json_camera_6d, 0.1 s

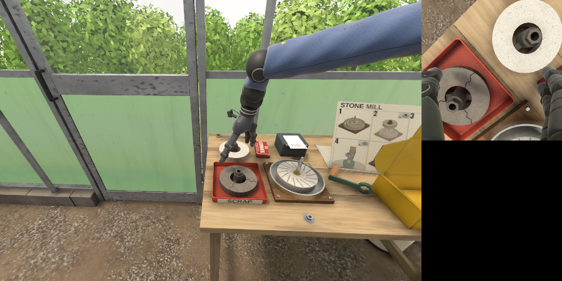R 116 37 743, -11 77 63, 73 -37 58, 152, tips 0 -92 177, 15 90 178, -15 90 178. Base. Head 7 32. Camera 1332, 0 -84 -54
{"arm": {"position": [0.116, 0.037, 0.743], "rotation": [-0.675, -0.521, 0.523, 0.730, -0.368, 0.576], "gripper": 0.152, "thumb": [0.000, -0.092, 0.177], "index": [0.015, 0.090, 0.178], "middle": [-0.015, 0.090, 0.178]}, "base": [0.000, 0.000, 0.000], "head": [0.120, 0.566]}

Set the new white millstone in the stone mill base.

{"arm": {"position": [0.117, 0.010, 0.781], "rotation": [-0.675, -0.523, 0.520, 0.730, -0.375, 0.571], "gripper": 0.152, "thumb": [0.000, -0.092, 0.177], "index": [0.015, 0.090, 0.178], "middle": [-0.015, 0.089, 0.179]}, "base": [0.000, 0.000, 0.000], "head": [0.120, 0.566]}
